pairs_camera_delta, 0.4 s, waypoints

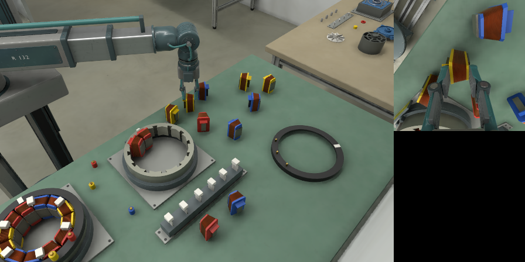R -25 -131 1079, 2 69 73, 100 0 -2, 29. Base. Camera 767, -1 -69 -73

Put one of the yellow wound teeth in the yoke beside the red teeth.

position x=-9 y=-42 z=-65 rotation rx=+0.0 ry=-0.4 rz=-0.3 grip=-28 | base forward=+0 left=+0 turn_left=+0.0
